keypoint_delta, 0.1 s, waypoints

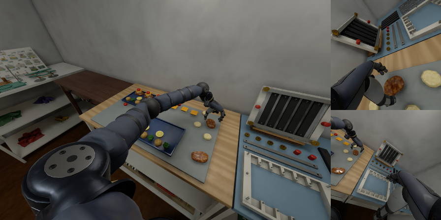R 301 191 30, 0 100 0, 65 0 76, 96, tips 15 -12 123, 21 106 124, 4 106 125, -13 107 122, -28 104 102. L 298 494 515, 0 100 0, -99 0 14, 71, tips 15 -4 124, 24 -90 126, 6 -90 126, -10 -40 66, -21 -39 60. Base. Camera 560, 0 63 77, 100 0 0

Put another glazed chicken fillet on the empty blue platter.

R501500500 L501515500507500498490501502t500495500i500504500m500505500r500500500l499499499 B500500500
